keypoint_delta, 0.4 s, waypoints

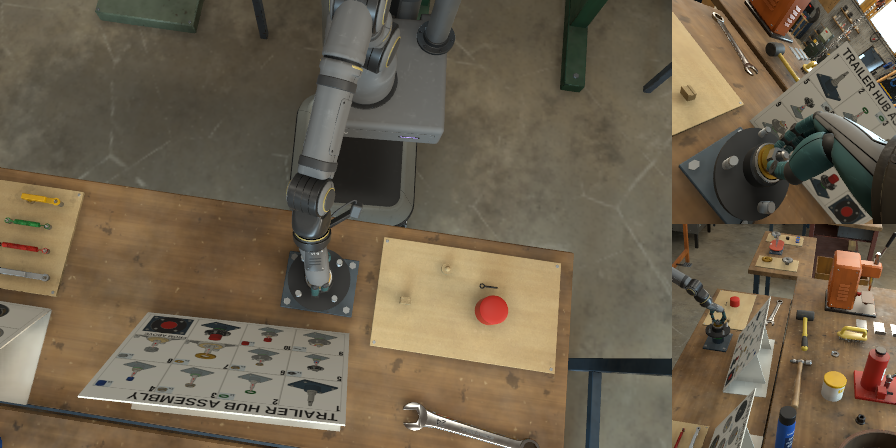R -20 1049 150, 0 100 1, 1 1 -100, 17, tips 13 24 104, 18 53 105, 3 54 106. Base. Camera 1172, 1 97 23, 100 -1 0

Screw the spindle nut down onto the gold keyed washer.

R498500500517499476484499521t501516495i499487496m500490496 B500500500
